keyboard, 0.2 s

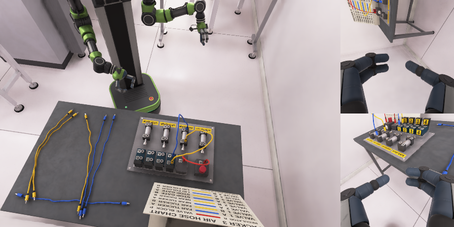R -228 959 734, 56 43 -71, -80 6 -60, 30, tips 0 -23 128, 12 23 130, -12 23 130. L 252 874 1065, 19 47 -86, 2 88 48, 31, tips 0 24 129, 12 -24 130, -12 -24 130. Base. Camera 1073, 2 86 51, 100 -2 0

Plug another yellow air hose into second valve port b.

R> a42 f3 s30 i8 e2 j4 z2 thumb 0 -3 2 index 0 1 1 middle 0 1 1
